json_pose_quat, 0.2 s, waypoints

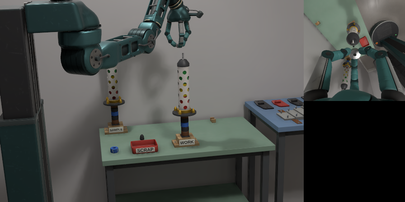R 468 454 445, 0 0 -100, -85 -52 0, 22, tips 0 -18 151, 18 10 151, -16 10 151. Base. Camera 130 -1428 721, 11 96 -26, 99 -12 -4
{"arm": {"position": [0.468, 0.454, 0.445], "rotation": [0.002, 0.872, -0.490, -0.001], "gripper": 0.022, "thumb": [0.000, -0.018, 0.151], "index": [0.018, 0.010, 0.151], "middle": [-0.016, 0.010, 0.151]}, "base": [0.000, 0.000, 0.000]}

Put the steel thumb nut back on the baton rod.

{"arm": {"position": [0.478, 0.452, 0.434], "rotation": [-0.001, 0.874, -0.486, 0.001], "gripper": 0.007, "thumb": [0.000, 0.000, 0.142], "index": [-0.007, -0.005, 0.135], "middle": [0.007, -0.001, 0.138]}, "base": [0.000, 0.000, 0.001]}
